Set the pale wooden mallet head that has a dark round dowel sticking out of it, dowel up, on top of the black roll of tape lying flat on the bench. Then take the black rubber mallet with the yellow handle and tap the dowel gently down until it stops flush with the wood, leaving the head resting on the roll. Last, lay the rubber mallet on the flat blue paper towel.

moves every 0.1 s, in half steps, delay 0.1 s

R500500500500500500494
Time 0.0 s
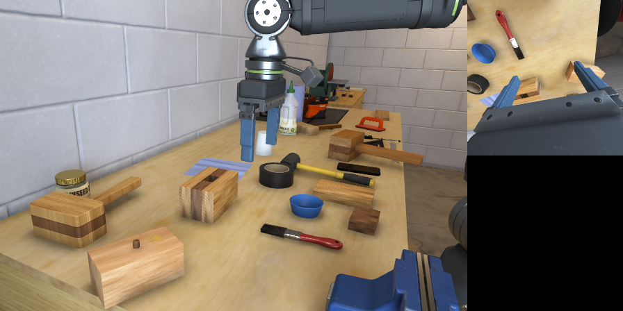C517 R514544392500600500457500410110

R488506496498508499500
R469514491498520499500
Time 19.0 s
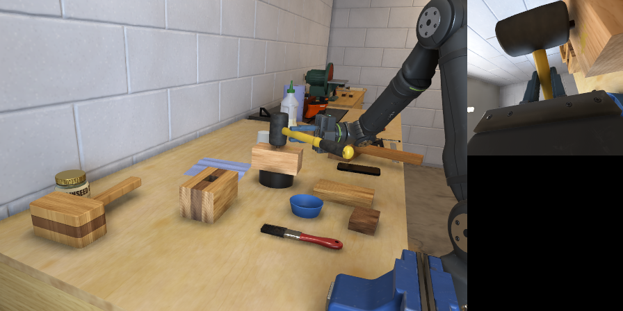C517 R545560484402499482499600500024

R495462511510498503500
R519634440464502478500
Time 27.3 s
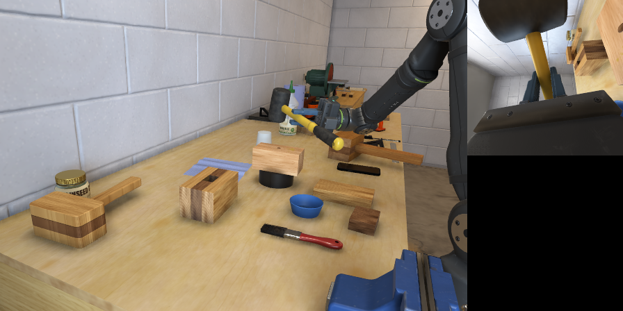C517 R545550482402497481494599513023

R489358546543500526500
R496458509513498504500
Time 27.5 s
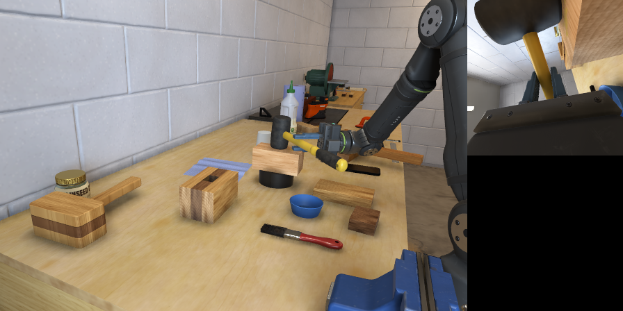C517 R545560479402498483497600502023

R511636450464500478500
R504536487488500496500
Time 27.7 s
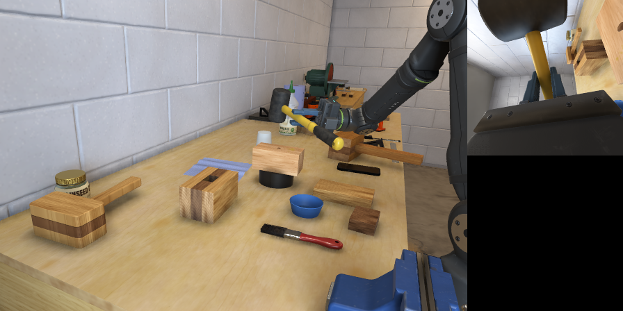C517 R545550482402497481494599513023

R491360545543500526500
R496450512514498507500
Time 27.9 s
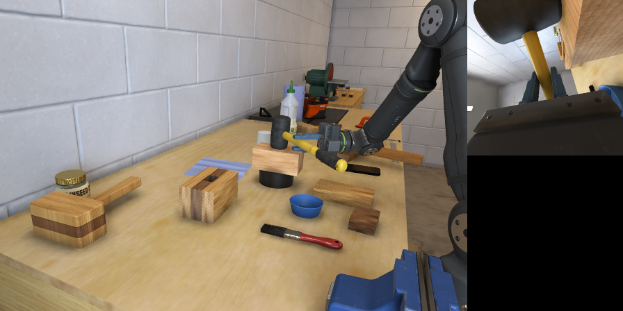C517 R545559479402498482497600503023

R512624453465500480500
R510588467475502488500
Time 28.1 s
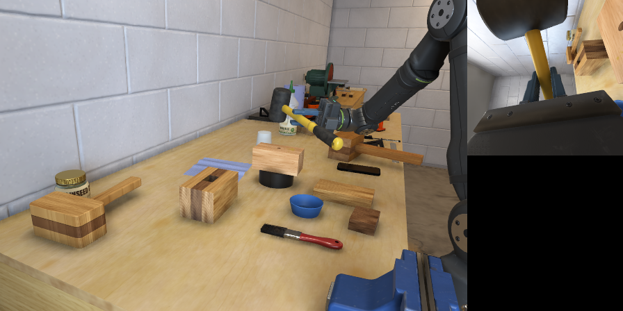C517 R545549482402496481493599514023

R497440514520500510500
R493410528523498512500
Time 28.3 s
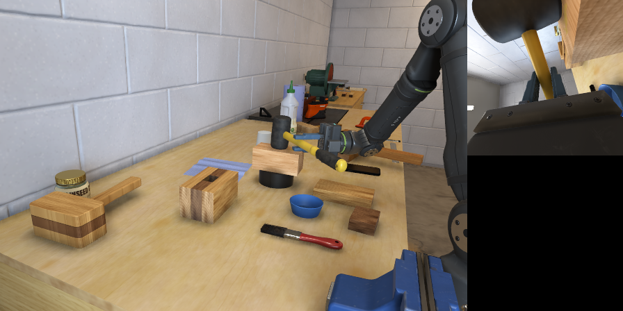C517 R546562477402498483498600501023

R496450516513500509500
hold
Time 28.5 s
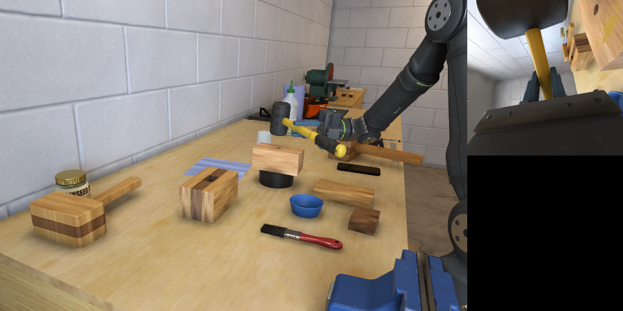C517 R545552480402497481495599510023

R500496500504500502500
hold
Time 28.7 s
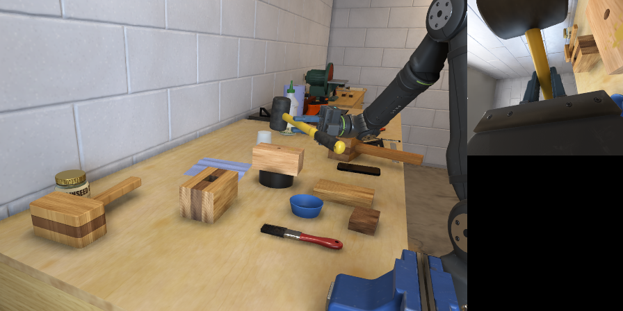C517 R545550481402495482493599511022

hold
R479502519505492494500
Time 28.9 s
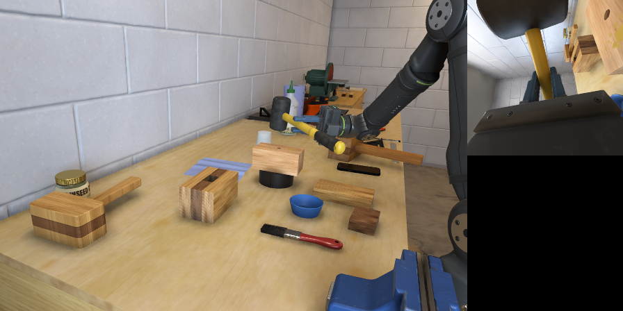C517 R545550481402496482493599512022

R460508536509484487500
R458512539514480480500
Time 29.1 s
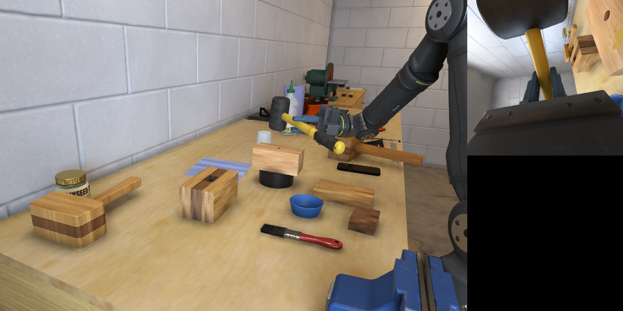C517 R544550482402498479495599512022

R463510533518478478500
R466510532520476478500
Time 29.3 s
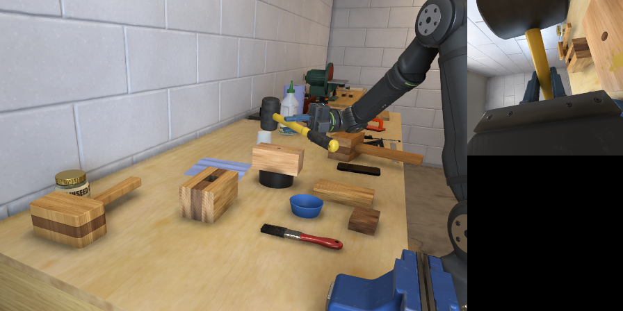C517 R539552487404506472502599516022

R470510530519476480500
R471510531521476479500
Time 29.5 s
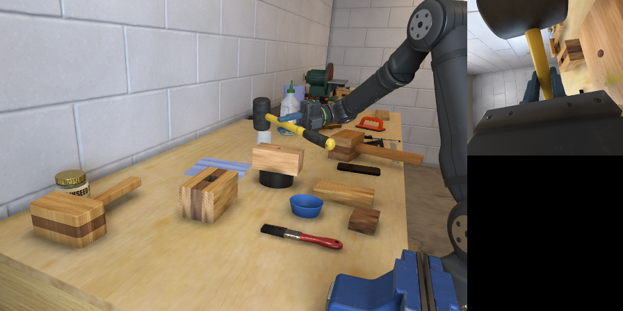C517 R535553490409517463509597523022

R469512531523476480500
R469512531522476482500
